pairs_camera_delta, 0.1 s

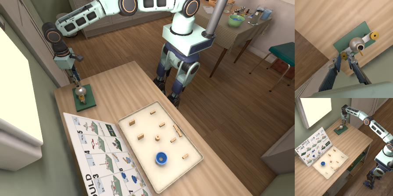R -413 -106 802, -4 60 80, 8 80 -60, 23. Base. Camera 695, 3 -59 -80

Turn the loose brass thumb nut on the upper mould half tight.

position x=-1 y=-1 z=-1 rotation rx=-1.4 ry=+15.1 rz=+20.5 grip=-23 | base forward=+0 left=+0 turn_left=+0.0
